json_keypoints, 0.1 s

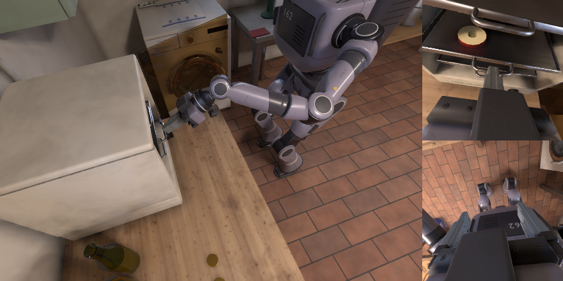R 278 22 388, 0 0 -100, 0 -100 0, 94. L 734 279 186, 87 0 -50, 0 -100 0, 0. Camera 700 729 681, -13 -58 -81, -95 31 -7
{"right": {"points": [278.2, 22.1, 507.7, 278.4, 79.1, 387.7, 278.3, -34.9, 387.7]}, "left": {"points": [630.4, 279.5, 246.1, 734.2, 269.3, 185.9, 734.2, 289.3, 185.9]}}

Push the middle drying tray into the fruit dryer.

{"right": {"points": [278.4, 22.1, 507.8, 278.5, 79.1, 387.8, 278.4, -34.9, 387.8]}, "left": {"points": [645.7, 278.7, 245.4, 749.9, 268.6, 185.8, 750.0, 288.6, 185.8]}}
